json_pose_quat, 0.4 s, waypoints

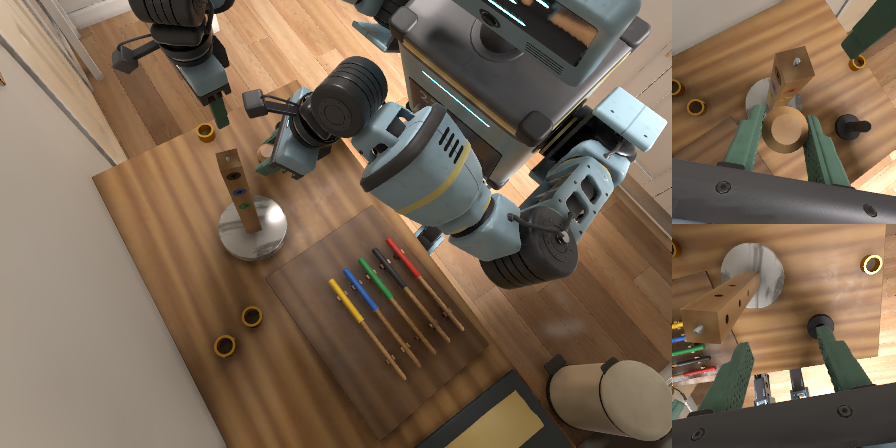R 531 -239 367, -1 1 -100, -13 -99 -1, 58. L 523 -101 373, 32 -45 -84, -80 -60 1, 35. Base. Camera 692 192 925, -29 -24 -93, -73 68 5
{"right": {"position": [0.531, -0.239, 0.367], "rotation": [0.006, -0.998, 0.064, 0.005], "gripper": 0.058}, "left": {"position": [0.523, -0.101, 0.373], "rotation": [0.132, 0.856, -0.429, 0.255], "gripper": 0.035}, "base": [0.000, 0.000, 0.000]}

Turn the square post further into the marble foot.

{"right": {"position": [0.522, -0.258, 0.369], "rotation": [0.006, -0.994, -0.105, 0.003]}, "left": {"position": [0.546, -0.131, 0.375], "rotation": [0.133, 0.856, -0.428, 0.259], "gripper": 0.000}}
